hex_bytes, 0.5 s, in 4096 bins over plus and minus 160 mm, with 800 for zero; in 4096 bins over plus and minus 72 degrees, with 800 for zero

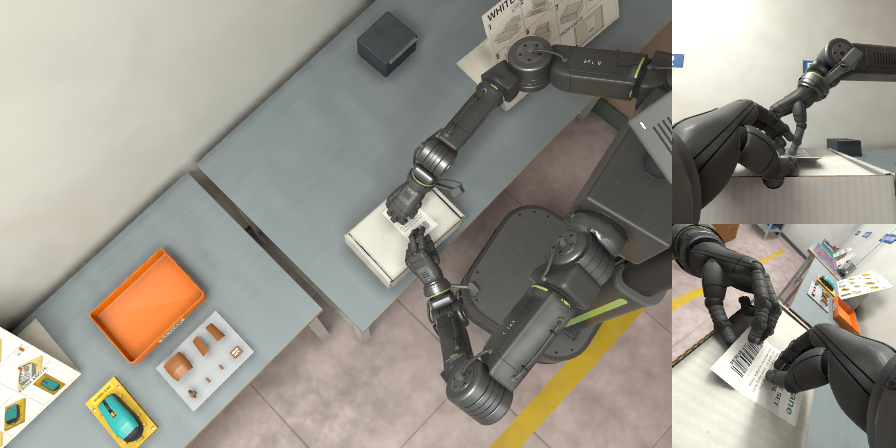R 75 1445 424, 3 100 -4, -75 0 -66, 5, tips 20 30 105, 18 48 105, 4 48 104, -11 49 102, -23 51 92. L 114 1435 376, 1 36 93, 66 70 -28, 19, tips 8 -22 104, 20 -53 105, 5 -53 106, -8 -35 52, -18 -33 47. Base. Camera 1540, -6 96 27, 100 7 0

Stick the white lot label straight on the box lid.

8057FE7FE800800800D597B27FA8018008008007FD80D8018008008008008008008088037FC800800800CD27D67AC8048027F37FC80080080080080C8268047FF812800800800
